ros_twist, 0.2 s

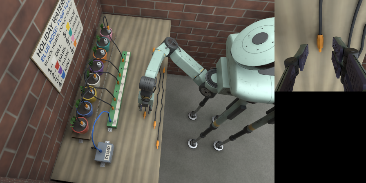R 613 194 66, -1 15 -99, -100 1 1, 41. Base. Camera 601 621 1131, 6 -45 -89, -99 -13 0

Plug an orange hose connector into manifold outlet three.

twist: {linear: {x: -0.003, y: -0.009, z: -0.111}, angular: {x: 0.00, y: 0.00, z: 0.00}}
gripper: {position: 0.028}
cmd_vel: {linear: {x: 0.000, y: 0.000}, angular: {z: 0.00}}
